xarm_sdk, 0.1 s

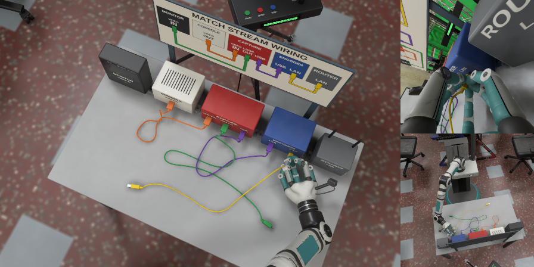R 812 -169 53, 78 59 -19, -39 23 -89, 9, tips 0 -12 141, 8 -3 139, 6 8 140, -5 14 142, -12 -9 142. Base. Camera 386 -43 1403, 27 13 -95, 43 -90 0
arm.set_servo_cartesian([811.7, -168.8, 52.7, -102.0, 24.5, -57.9])
arm.set_gripper_position(48)
arm.move_thumb(0.0, -12.3, 140.9)
arm.move_index(8.1, -3.3, 139.1)
arm.move_middle(6.1, 8.4, 140.0)
arm.move_ring(-4.9, 13.8, 141.9)
arm.move_little(-11.8, -8.7, 142.4)
base.move(0.0, 0.0, 0.0)

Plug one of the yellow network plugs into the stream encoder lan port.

arm.set_servo_cartesian([812.2, -170.1, 51.3, -103.2, 22.6, -66.9])
arm.set_gripper_position(0)
arm.move_thumb(0.0, -7.5, 137.9)
arm.move_index(2.7, -0.7, 135.4)
arm.move_middle(0.5, 1.2, 134.1)
arm.move_ring(-0.8, 0.9, 133.9)
arm.move_little(0.0, 1.2, 134.3)
base.move(0.0, 0.1, 0.0)
